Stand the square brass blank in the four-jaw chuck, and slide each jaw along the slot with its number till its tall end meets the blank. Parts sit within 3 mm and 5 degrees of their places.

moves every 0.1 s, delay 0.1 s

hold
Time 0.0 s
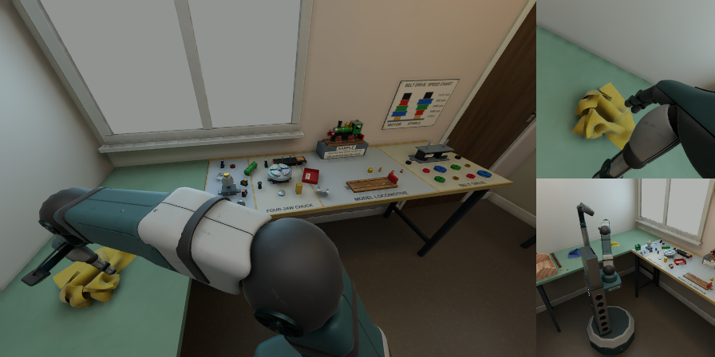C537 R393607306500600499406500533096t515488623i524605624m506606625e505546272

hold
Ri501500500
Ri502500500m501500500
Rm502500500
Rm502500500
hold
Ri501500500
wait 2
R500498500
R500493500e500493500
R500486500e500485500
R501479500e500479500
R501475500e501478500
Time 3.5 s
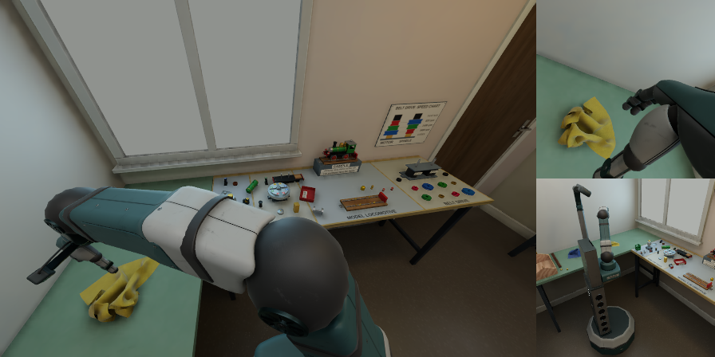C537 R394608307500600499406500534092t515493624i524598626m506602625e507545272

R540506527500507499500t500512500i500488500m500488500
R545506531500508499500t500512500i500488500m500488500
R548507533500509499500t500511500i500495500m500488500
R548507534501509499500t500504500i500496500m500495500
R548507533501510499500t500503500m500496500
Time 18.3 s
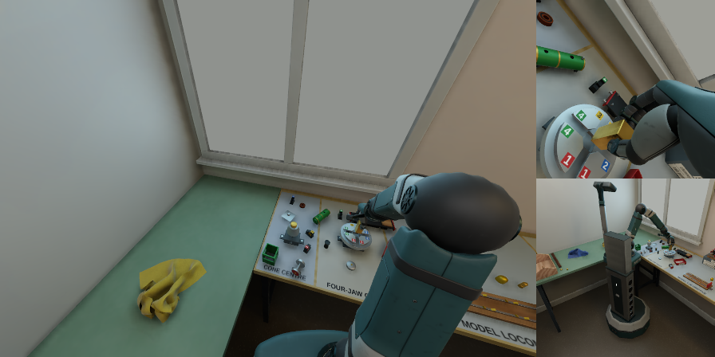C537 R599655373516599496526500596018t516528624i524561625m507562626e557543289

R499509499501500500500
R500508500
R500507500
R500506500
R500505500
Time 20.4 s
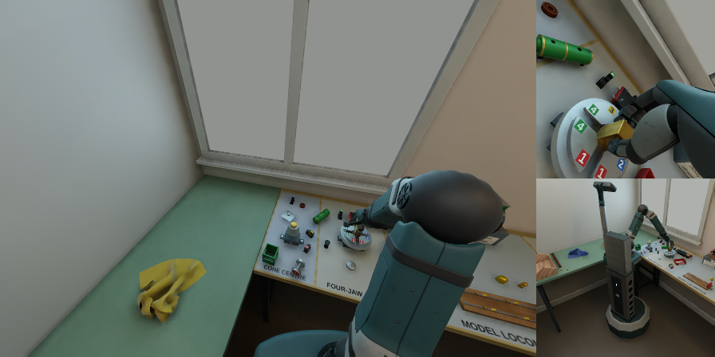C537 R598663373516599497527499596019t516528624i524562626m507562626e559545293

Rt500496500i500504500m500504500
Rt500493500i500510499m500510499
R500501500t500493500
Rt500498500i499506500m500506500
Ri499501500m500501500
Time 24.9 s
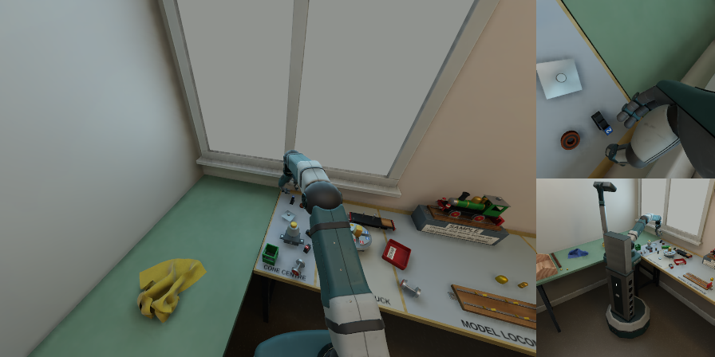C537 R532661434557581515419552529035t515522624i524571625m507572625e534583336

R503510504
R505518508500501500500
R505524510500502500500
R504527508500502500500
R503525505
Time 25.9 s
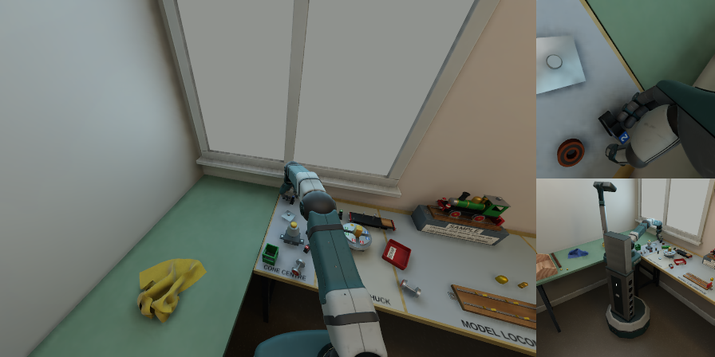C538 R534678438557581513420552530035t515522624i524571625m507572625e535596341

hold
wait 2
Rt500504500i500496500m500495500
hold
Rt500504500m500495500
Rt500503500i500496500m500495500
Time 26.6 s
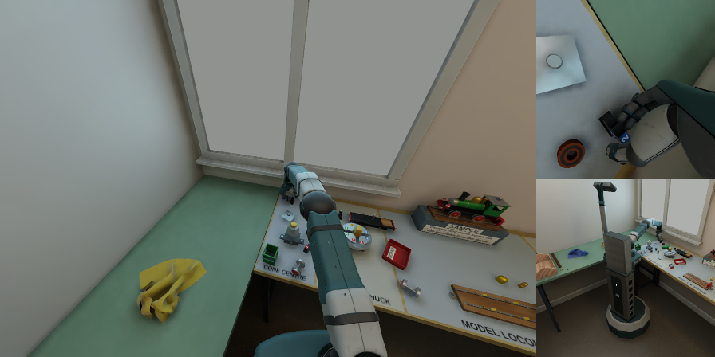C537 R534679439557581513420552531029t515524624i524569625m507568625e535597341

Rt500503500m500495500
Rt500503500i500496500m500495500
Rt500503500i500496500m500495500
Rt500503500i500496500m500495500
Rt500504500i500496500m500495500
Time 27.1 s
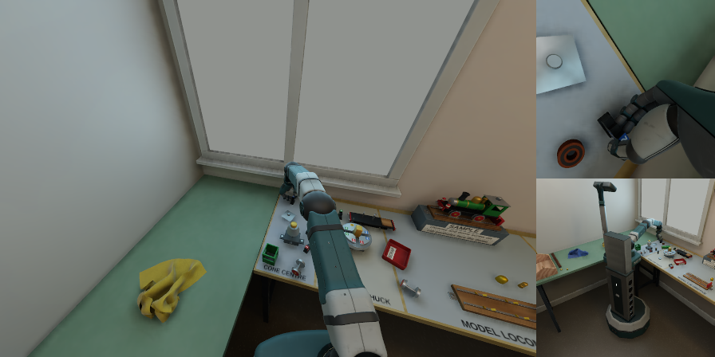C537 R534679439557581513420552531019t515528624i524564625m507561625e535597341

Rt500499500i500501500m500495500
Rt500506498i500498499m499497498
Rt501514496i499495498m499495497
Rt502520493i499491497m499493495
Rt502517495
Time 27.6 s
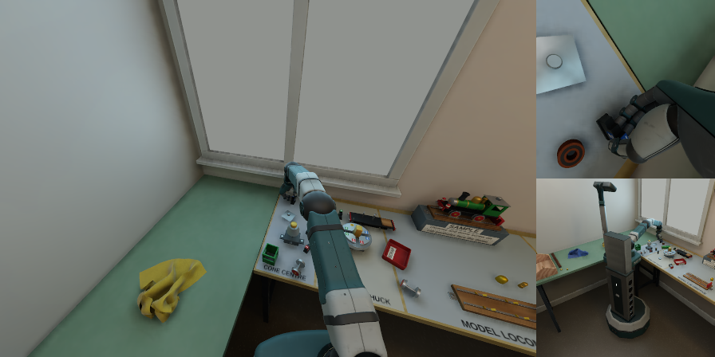C537 R534679439557581513420552531013t515531623i524561625m506557625e535597341

Rt501515495i499491497m499492496
Rm499491496
hold
R500499500
R500496500
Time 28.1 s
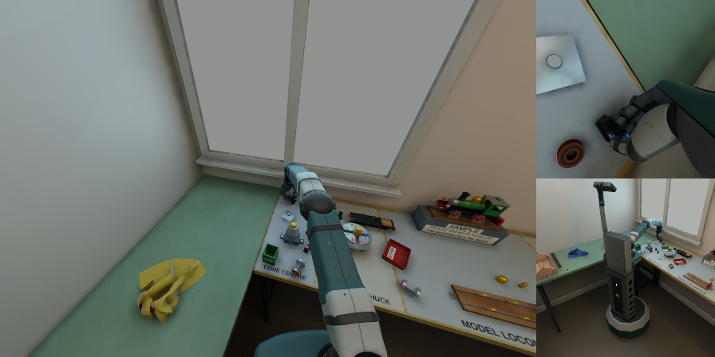C537 R534679439557581513420552531010t515533623i524560624m506557625e535597341

R500492500
R500485500
R500477500
R500467499
R501460499500501500500
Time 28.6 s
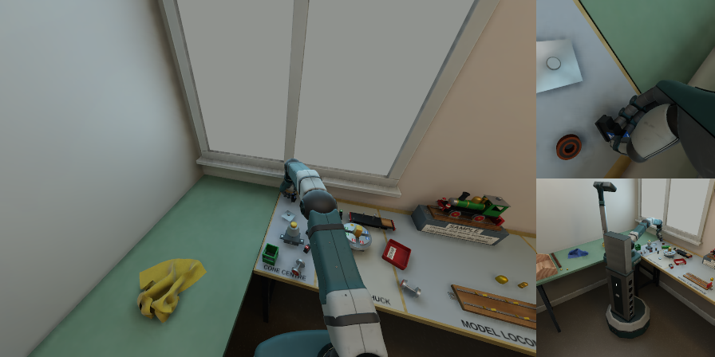C538 R534673439557581513420552531010t515534623i524560624m506557625e535594340

R503458495499504501500
R507460490498507502500
R514469480497514503500
R521479470496520504500
R527490462495526505500
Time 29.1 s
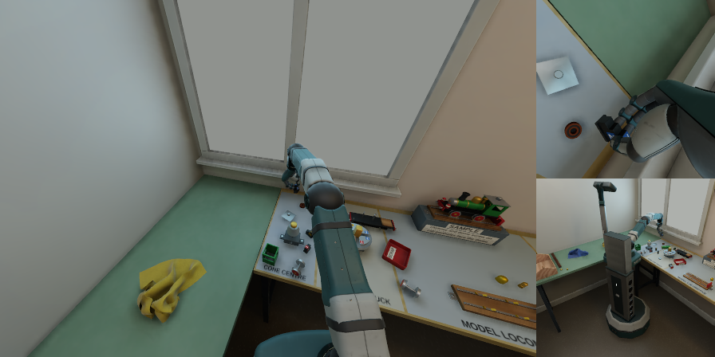C538 R537653434556583505422550538010t515534623i524560624m506557625e537583335

R529496458494530506500
R531499456493532506500
R531500456493532505500
R530500457494531505500
R530500458494532504500
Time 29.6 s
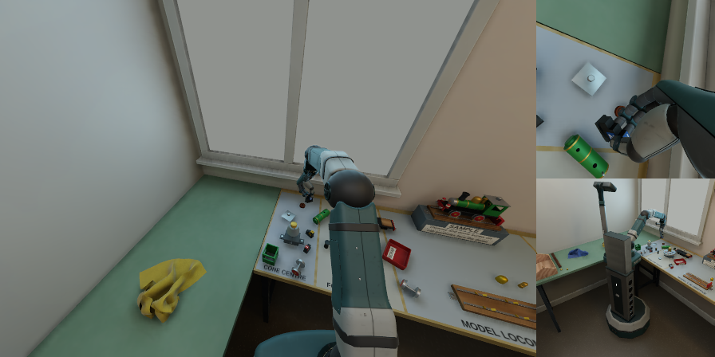C537 R550651413543586474443549566010t515534623i524560624m506557625e544566324

R530499459494532504500
R530500458494532503500
R529500459495531503500
R529500459495532503500
R529500460495532502500
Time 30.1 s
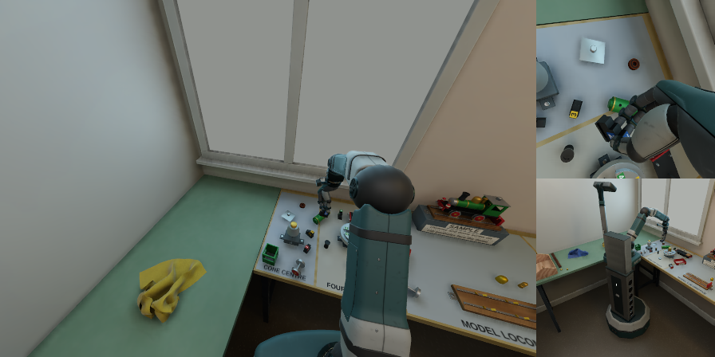C537 R566651387510584446489554583010t515534623i524560624m506557625e552555312

R529500460495532502500
R528500460495531502500
R527500460495532502500
R526500461495532502500
R526500461495531501500t502514496i498491497m500491496
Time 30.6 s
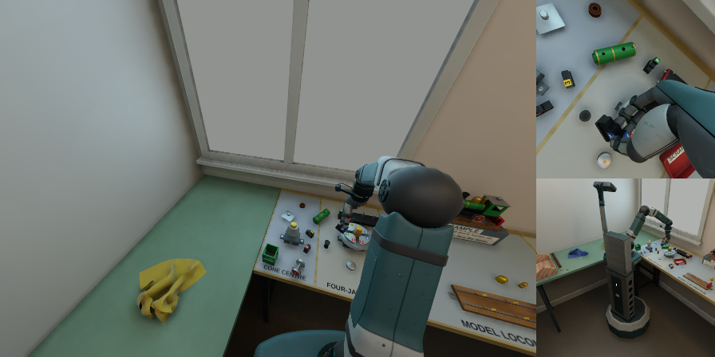C537 R579651366473579444534562571010t515534623i524560624m506557625e558549301

R525500461495531501500
R525500462495532501500
R524500462495532501500
R523500462494531501500
R522500463494531501500
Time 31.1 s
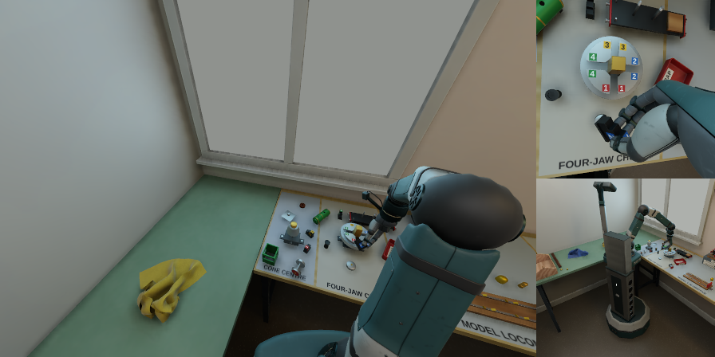C537 R592651346443574463565567535010t515533623i524559624m506557625e562545290

R522500463495532501500
R522500464495532501500
R521500464494531501500
R520499465494531501500
R519499465494532501500
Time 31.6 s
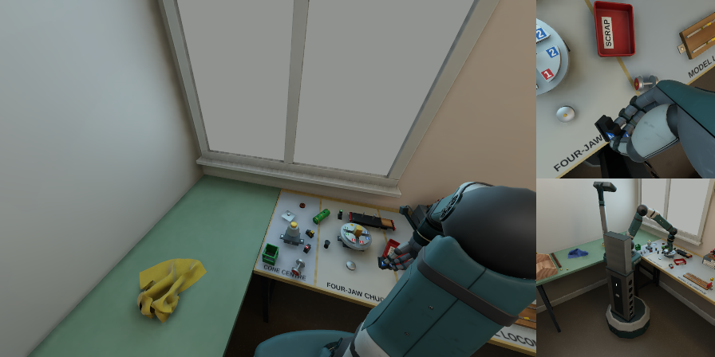C537 R604651326429570494570570486010t515533623i523559624m506557625e566543281

R519500465494532501500
R519500465494531501500
R519500466493531501500
R519500466493531502500
R519501467493531502500
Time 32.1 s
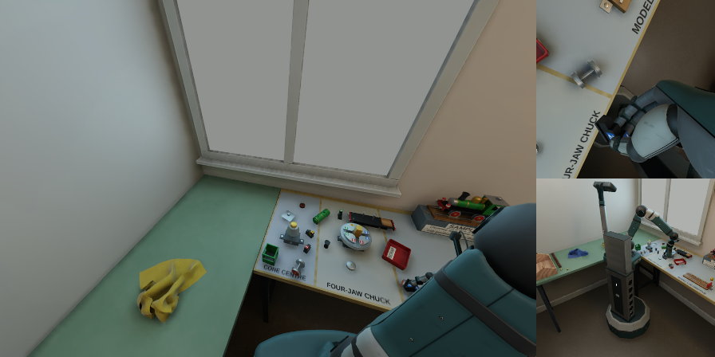C537 R615651307434570528547567443010t515533623i523559624m506557625e569542274

R518502468493529502500
R515506474494524501500
R511509481495518501500
R507510490497511501500
R503509497498505500500
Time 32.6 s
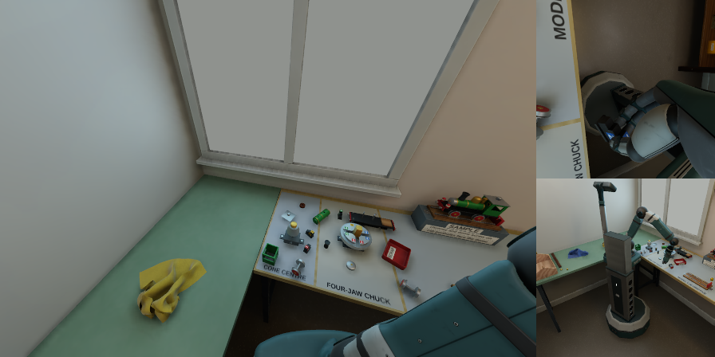C537 R623653292450572547514561422010t515533623i523559624m506557625e574544269

R501506501499502500500
hold
R500500501
hold
R500499501
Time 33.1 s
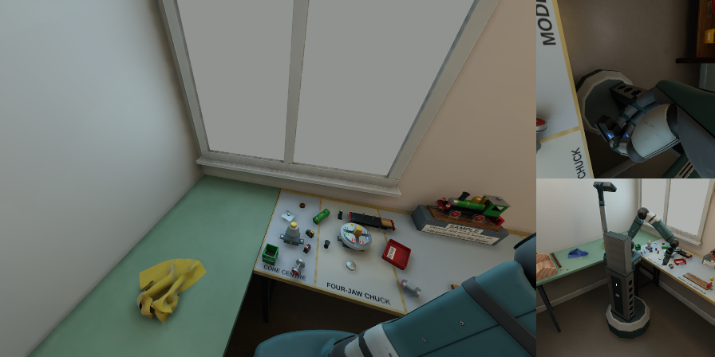C537 R625656291453573550507559420010t515533623i523559624m506557625e576545269

R500497505
R499495512499500500500
R497492523497501500500
R496489534495502500500
R496489544494502499500
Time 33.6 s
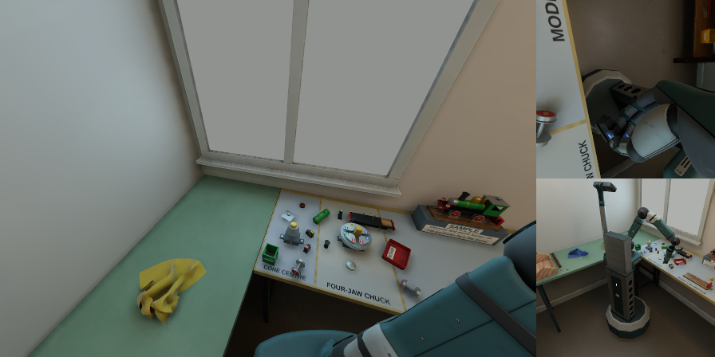C537 R624654298453575547507556418010t515533623i523559624m506557625e576544271

R495492549493503499500
R495495552493504498500
R496498552493504498500
R496499551493505497500
R497499552493506497500
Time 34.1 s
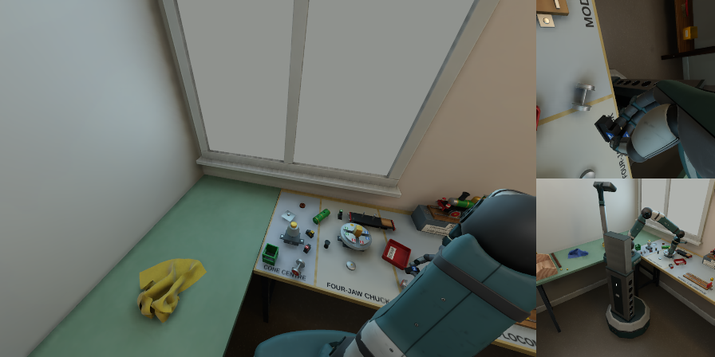C537 R621651325459582539503544410010t515533624i523559624m507557625e576547283

R496500552493507496500
R496502551493507496500
R496506549493507496500
R497512546494507495500
R498519539495507496500
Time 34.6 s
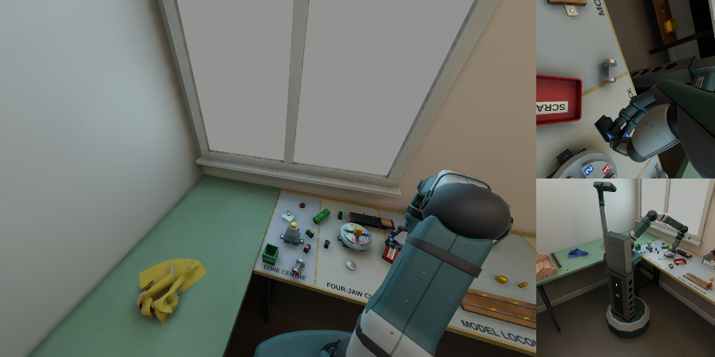C537 R618653353470590532494531405010t515533624i523559624m507557625e579557301

R498521531496506496500
R499518520498504497500
R500512512499502498500
R501505504
R501501501
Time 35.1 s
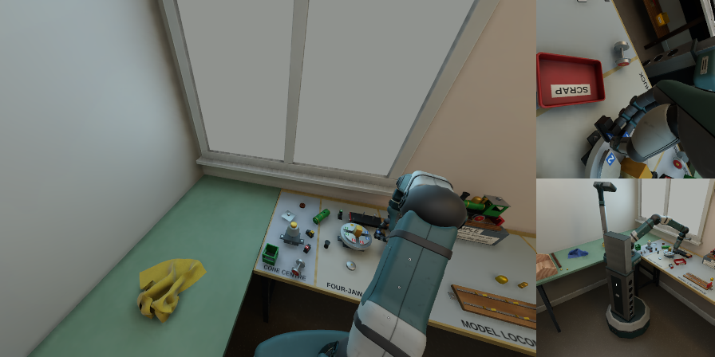C538 R617661366476593528489526404010t515533624i523559624m507557625e581568313

hold
hold
hold
R502500497500501500500
R504500494
R508499488499502501500
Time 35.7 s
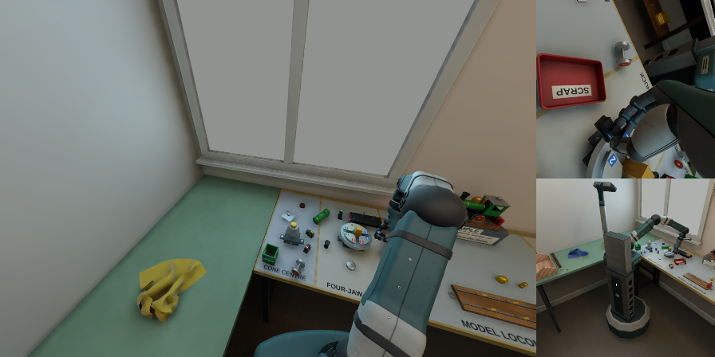C538 R618662366477593529488527404010t515533624i523559624m507557625e581568313

R512498483498503502500
R516498479498505503500
R517499476498505503500
R517499475498505503500
R517498475498506503500
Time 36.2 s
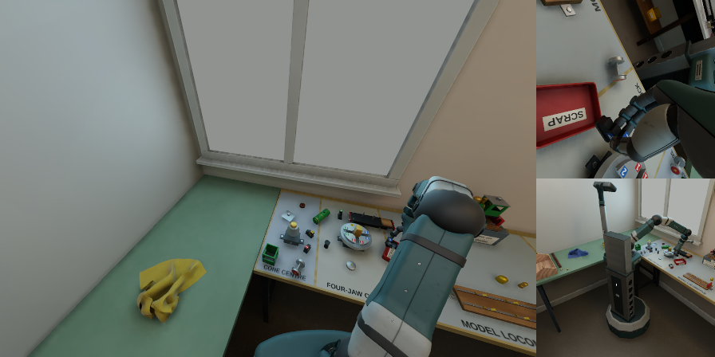C537 R625661355475593528480523405010t515533624i523559624m507557625e585568309

R518498476498506503500
R517499477498506503500
R515499479498505503500
R512499481498504502500
R509499487499503501500
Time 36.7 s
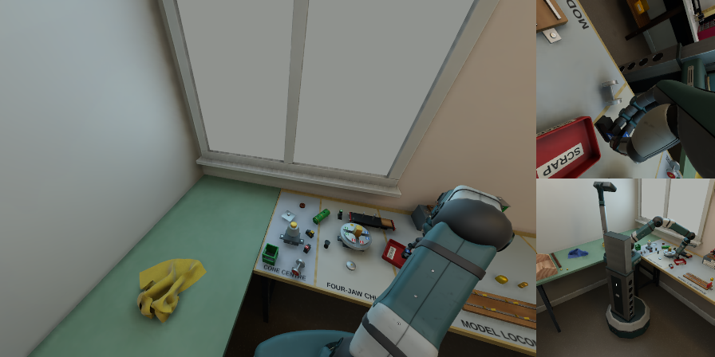C537 R634660342473592527469518407010t515533624i523559624m507557625e592568304

R505499492499502501500
R502499497
hold
hold
B501500501
B505500511
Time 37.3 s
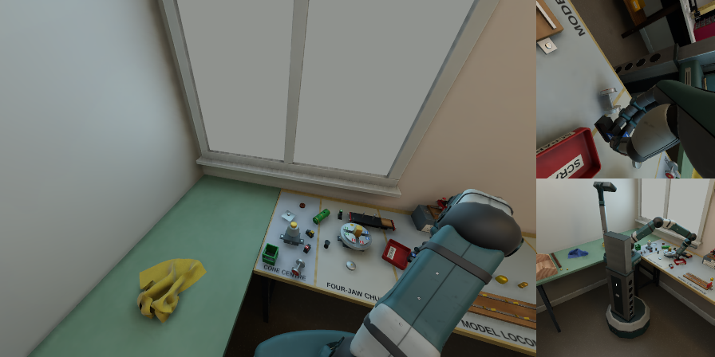C537 R636660339472592527466517407010t515533624i523559624m507557625e594569302

B514500528
R499500502 B522501545
B526501553
R498500502 B524501548
B517501533
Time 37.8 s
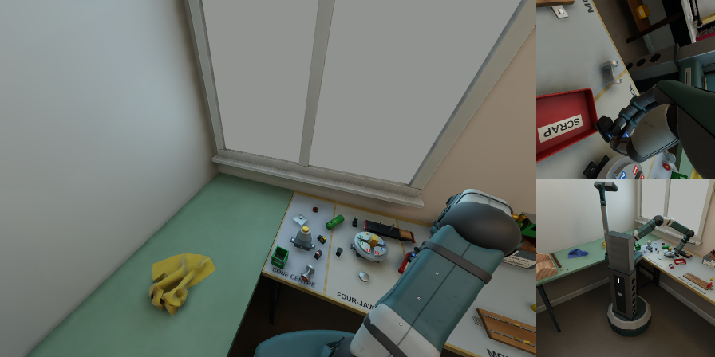C538 R636660339472592527467517407010t515533624i523559624m507557625e594569301

B507500515
R502499497
hold
R501500499
hold
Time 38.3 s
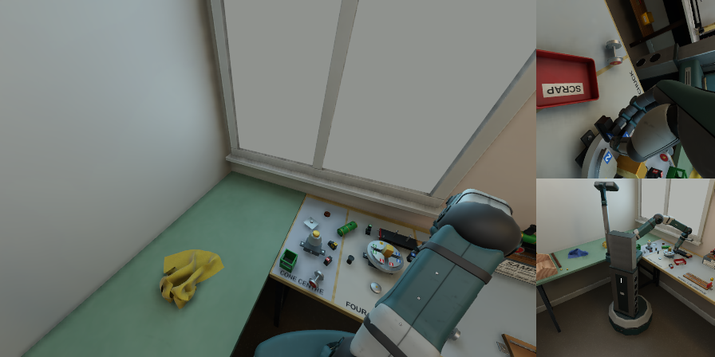C537 R636660339472592527466517407010t515533624i523559624m507557625e594569302

hold
hold
R499502500
R498504501
R498506501
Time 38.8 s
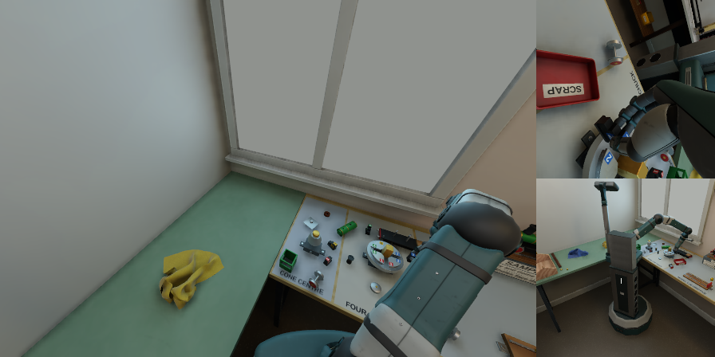C537 R636661339472592527466517407010t515533624i523559624m507557625e594569302

R497507502
R497507502
R496506502500500499500
R496504502
R496501502500499500500
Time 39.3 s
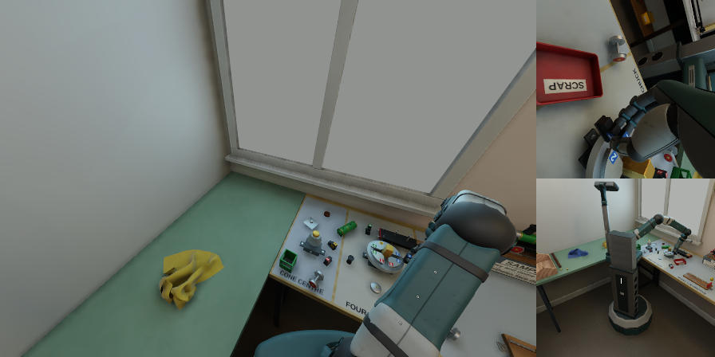C538 R635664340473592527467517407010t515533624i523559624m507557625e594570303

R495500503
R495500502
R496500502500500499500
hold
R499499501500500500500
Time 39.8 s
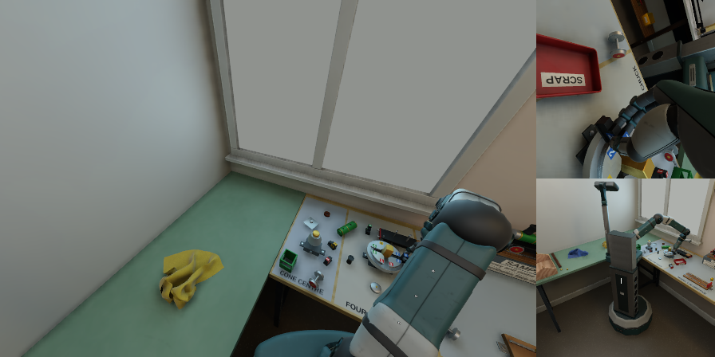C537 R633665341473593526468517407010t515533624i523559624m507557625e592569304

hold
hold
R500500500
R499500500
R497500501
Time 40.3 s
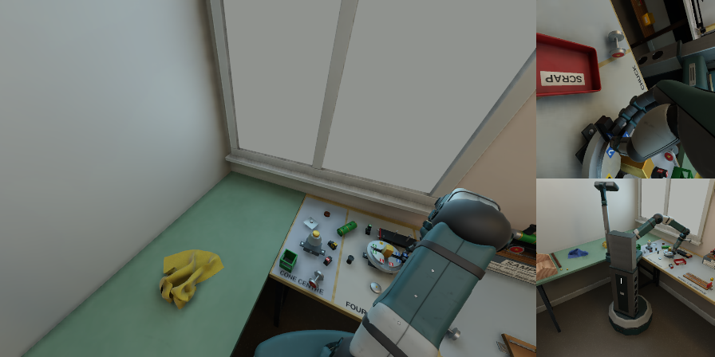C537 R632665342473593526468517407010t515533624i523559624m507557625e592569304

R494500503500499500500
R489500506499499499500
R486500507499499499500
R487500506499499499500
R489500505499499499500
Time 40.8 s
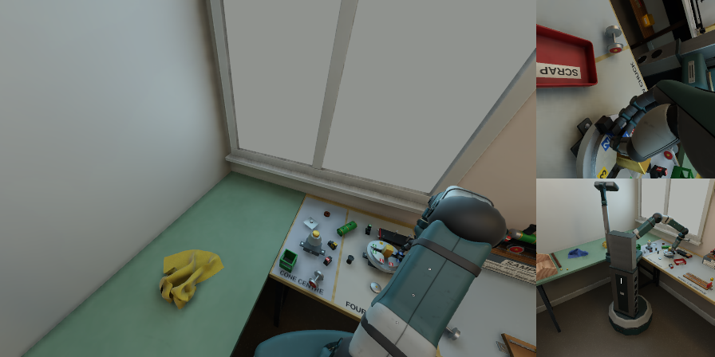C537 R628665344474593525470516406010t515533624i523559624m507557625e590568305

R492500504
R494500503500499499500
R496500502
R497500502
hold
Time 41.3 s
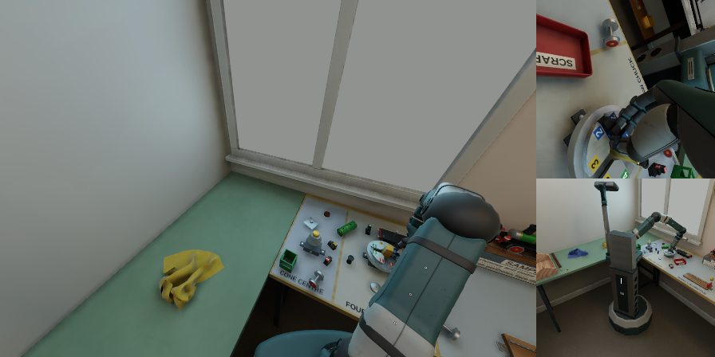C537 R624665345475594524471516406010t516533624i523559625m506556625e587566306

hold
hold
Rt500508498i499495498m500496498
Rt499500500i500499500m500499500
Rt500498500i500502500m500502500
Rt500496500i500504500m500504500
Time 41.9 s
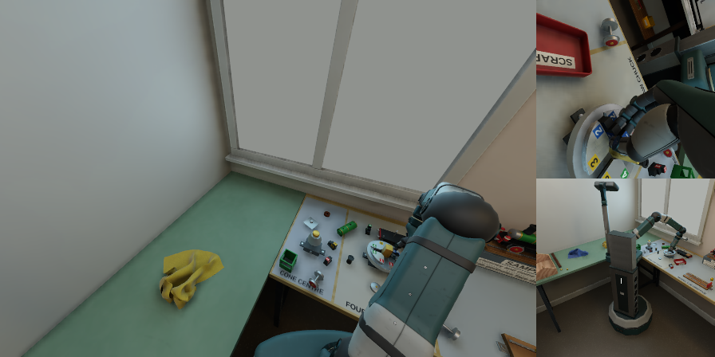C537 R624665346475594524471516406011t516532624i523560625m507557625e587566306

Ri500504500m500504500
Rm500503500
Rt501500500i500501500m500502500
Rt500501500i500499500m500502500
Ri500499500m500501500
Rt500499500i500501500m500504500
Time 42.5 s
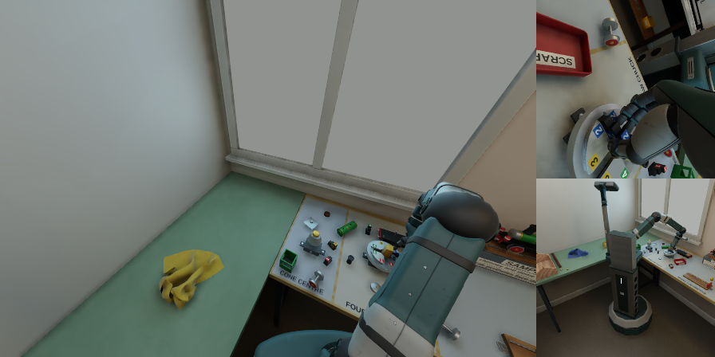C537 R624665346475594524471516406018t516529624i523564625m507562625e587566306

hold
hold
Ri500501500
R500498500t500499501m500501501
R501495499
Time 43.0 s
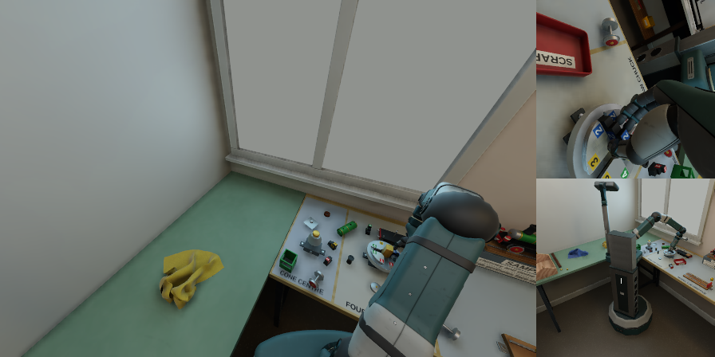C537 R624665346475594524471516406022t516528624i524565625m507565625e587566306

R501488499
R500481499502498500500i500501501
R496474499505494500500t500495500i500505501m500504500
R490470500509489499500
R483471502513483498500
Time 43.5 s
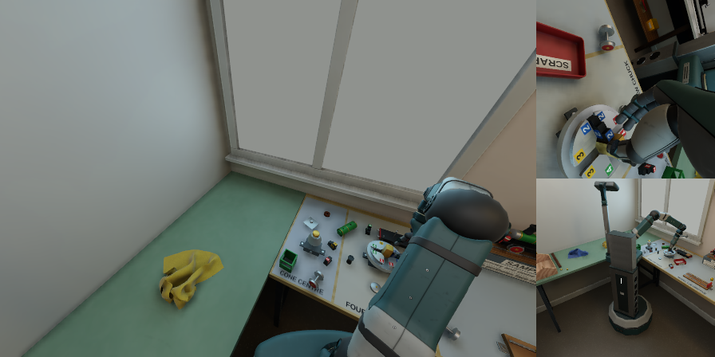C538 R623655345474593527477521405028t515525625i524568626m507568626e584562303

R478477504516478497500
R476484504517474497500
R475492504516473496500
R475497505516473495500
R475500505515473494500
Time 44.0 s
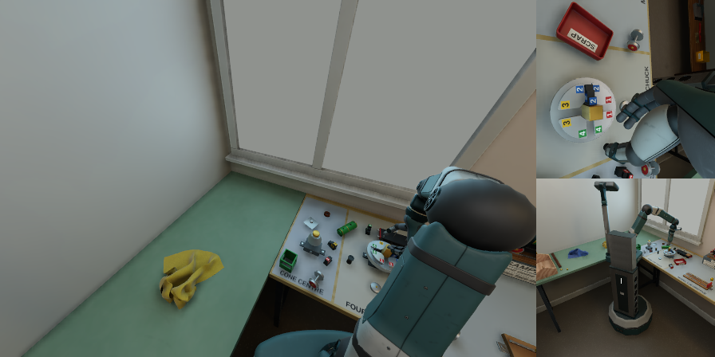C537 R610646348464585539519548414033t515522625i524570626m507570626e570548292

R476500505514473494500
R476500505513472494500
R476500505512472493500
R476500506512472492500
R476499506511472491500
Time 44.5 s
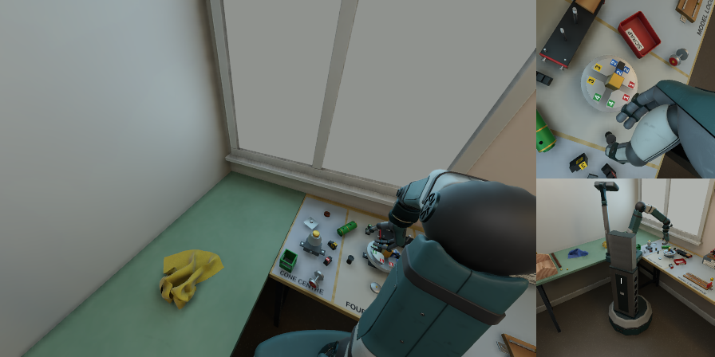C537 R597646351454580538562560449033t515522625i524570626m507570626e558541282

R476499506511472490500
R476500506510473490500
R475502506510473489500
R475508507509472488500
R474516507509472488500
